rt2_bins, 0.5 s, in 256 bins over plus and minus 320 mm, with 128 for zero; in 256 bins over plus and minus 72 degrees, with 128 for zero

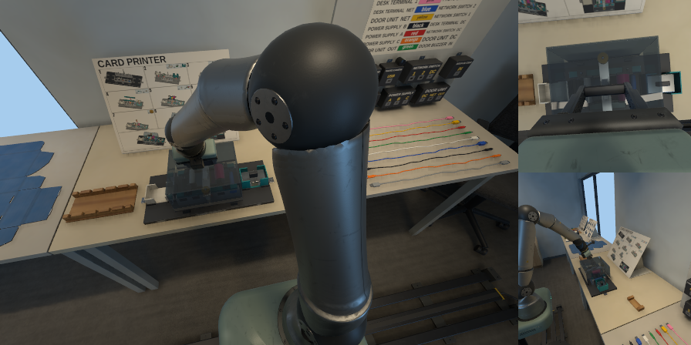R 503 220 157, 44 -1 -90, -1 -100 0, 70. Base. Head -11 50. Camera 8 135 671, 62 -13 -77, -20 -98 0

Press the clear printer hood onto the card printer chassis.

0 128 128 119 128 128 128 117 128 128 128 128 128
